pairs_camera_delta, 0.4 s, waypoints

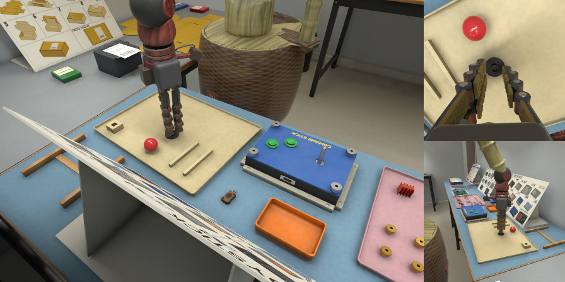R -104 -45 676, 2 75 66, -50 -57 65, 25. Camera 457, -1 -75 -66

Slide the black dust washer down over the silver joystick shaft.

position x=-1 y=+11 z=+9 rotation rx=+0.0 ry=+0.0 rz=+0.1
